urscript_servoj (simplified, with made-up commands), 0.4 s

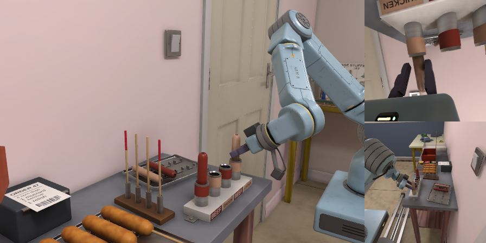R joints -15 42 68 130 113 -105 -7, 371 338 98, 81 -1 -58, 0 100 -2, 31. Torso joints 430. Base. Camera 36 1100 386, 54 -81 -24, -83 -56 1
servoj([-0.2640, 0.7408, 1.1874, 2.2728, 1.9694, -1.8294, -0.1138])
rq_move(147)
set_torso([0.430])
set_base([0.000, 0.000, 0.0000])

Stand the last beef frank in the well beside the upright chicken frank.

servoj([-0.2730, 0.7215, 1.1955, 2.2671, 1.9928, -1.8253, -0.1226])
